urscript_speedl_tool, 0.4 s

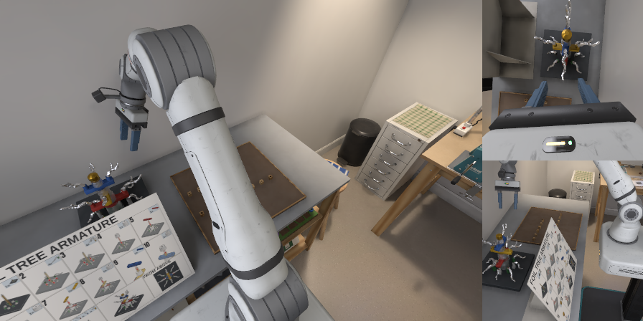R -355 487 551, -31 91 -27, -69 -1 73, 60. Base. Camera 781, 0 72 69, 100 0 0

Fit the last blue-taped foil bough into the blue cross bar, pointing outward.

speedl(in_tool([-0.004, -0.001, -0.002, 0.00, 0.00, 0.00]), a=5)
rq_move(115)
set_base([0.000, 0.000, 0.000])
